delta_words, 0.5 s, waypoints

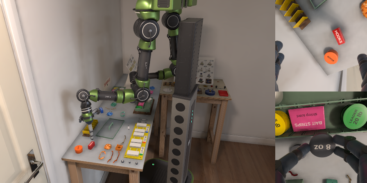R -20 815 1604, 0 100 0, -18 0 -98, 39, tips 0 -28 145, 12 28 146, -12 29 146. L -321 750 1069, -20 94 28, 55 34 -77, 126, tips 0 75 145, 12 -74 147, -12 -74 147. Base. Camera 893, 0 42 91, 100 1 0

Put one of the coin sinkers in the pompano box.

R right 100 down 13 near 6 tipaway 0 close 15t500515496i500488497m500488497 L right 1 up 1 B500500500
